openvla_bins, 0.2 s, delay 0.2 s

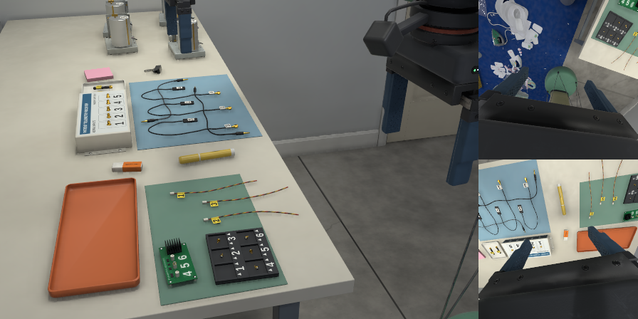R -117 -237 1016, 0 86 50, 31 48 -82, 110. L 200 -16 572, 1 87 50, -32 -47 82, 110. Camera 571, 0 -86 -50

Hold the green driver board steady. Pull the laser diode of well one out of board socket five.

128 134 123 124 136 128 255 122 130 132 128 126 127 204
